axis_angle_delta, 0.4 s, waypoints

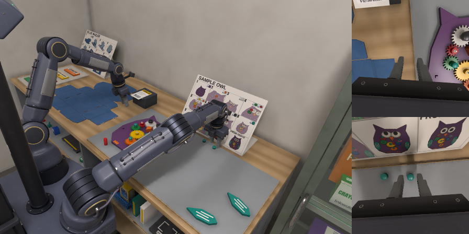R 721 -253 50, 21 0 -98, 1 -100 0, 29. L 562 265 112, 21 -4 -98, -17 -99 0, 29. Base. Camera -141 -694 799, 65 53 -55, 67 -74 7

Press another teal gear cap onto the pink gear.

right position: 0.0 0.1 -2.4
base: 0.0 0.0 0.0
